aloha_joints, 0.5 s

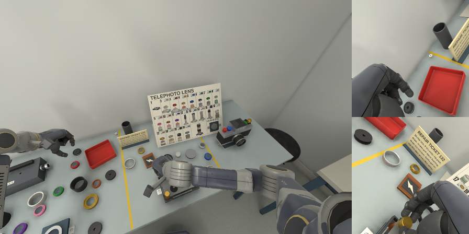R joints 33 43 -103 108 13 -71 53, 382 27 74, 0 0 -100, 86 50 0, 12, tips 16 33 124, 24 59 125, 6 59 125, -10 43 56, -22 42 51. L joints 77 47 -58 96 54 -82 -13, 483 398 192, 0 0 -100, -99 17 0, 21, tips 15 -22 125, 15 -72 126, 6 -44 74, -10 -40 66, -21 -39 60. Torso joints 689. Base. Camera 114 -8 703, 70 -8 -71, -11 -99 0
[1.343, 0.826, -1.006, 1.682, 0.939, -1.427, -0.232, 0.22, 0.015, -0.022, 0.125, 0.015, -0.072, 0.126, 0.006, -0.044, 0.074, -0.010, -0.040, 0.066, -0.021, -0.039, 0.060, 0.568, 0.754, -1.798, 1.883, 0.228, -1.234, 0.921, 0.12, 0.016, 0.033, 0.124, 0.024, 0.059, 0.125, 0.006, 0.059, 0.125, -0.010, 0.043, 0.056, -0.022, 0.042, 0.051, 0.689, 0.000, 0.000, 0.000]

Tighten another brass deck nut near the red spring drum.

[1.344, 0.826, -1.006, 1.682, 0.939, -1.427, -0.233, 0.22, 0.015, -0.022, 0.124, 0.015, -0.072, 0.126, 0.006, -0.043, 0.074, -0.010, -0.040, 0.066, -0.021, -0.039, 0.060, 0.514, 0.694, -1.755, 1.872, 0.139, -1.341, 1.029, 0.00, 0.020, 0.065, 0.109, 0.020, 0.043, 0.119, 0.005, 0.043, 0.117, -0.011, 0.044, 0.056, -0.021, 0.041, 0.051, 0.689, 0.000, 0.000, 0.000]
